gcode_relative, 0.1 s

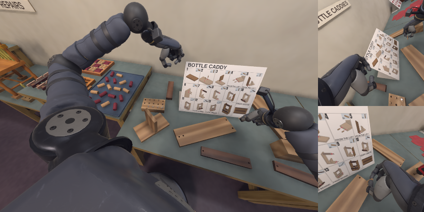R 590 -82 125, 4 41 -91, 92 -37 -12, 0, tips 17 36 106, 19 54 108, 6 45 62, -10 42 56, -22 42 51. L 487 287 312, 13 -10 -99, -90 40 -16, 6, tips 17 -32 106, 18 -63 108, 7 -43 74, -10 -41 66, -22 -39 60. Base. Head 40 51. Camera 108 49 568, 48 41 -77, 64 -77 0

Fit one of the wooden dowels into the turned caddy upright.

T1 G91 G1 X1.6 Y-3.6 Z-11.4 A-3.6 B-0.7 C2.2 S0.0
T2 G91 G1 X-3.9 Y17.0 Z1.0 A1.5 B1.6 C-0.7 S6.3
